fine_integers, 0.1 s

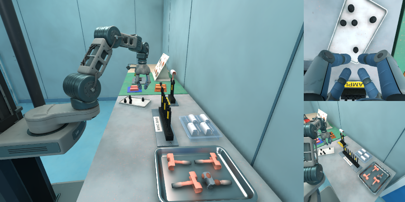R 502 388 123, 0 -1 -100, 74 67 -1, 28, tips 0 -24 158, 24 0 158, 0 24 157, -24 0 158. Base. Camera 446 -592 435, 11 91 -40, 99 -12 0
50234,38789,12281,-12682,-28732,129,2848,0,-2360,15761,2380,0,15762,0,2388,15734,-2377,0,15762,0,0,0

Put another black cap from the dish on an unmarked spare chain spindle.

50024,39207,9965,-12674,-28719,26,2857,0,-2366,15759,2340,0,15757,0,2398,15730,-2341,0,15757,-5,0,-3
